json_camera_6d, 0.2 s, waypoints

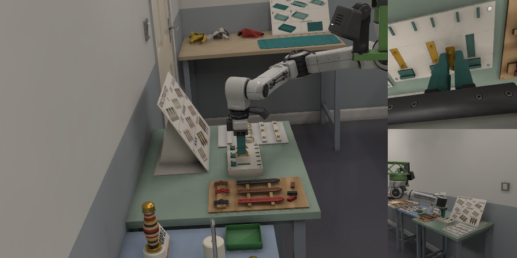R 166 73 1835, 9 93 36, -5 37 -93, 13. Base. Camera 805, -9 -93 -36
{"arm": {"position": [0.166, 0.073, 1.835], "rotation": [0.995, -0.063, -0.078, -0.049, 0.368, -0.928], "gripper": 0.013}, "base": [0.000, 0.000, 0.000]}

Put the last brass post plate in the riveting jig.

{"arm": {"position": [0.169, 0.091, 1.811], "rotation": [0.995, -0.064, -0.074, -0.045, 0.366, -0.929], "gripper": 0.011}, "base": [0.000, 0.000, 0.000]}
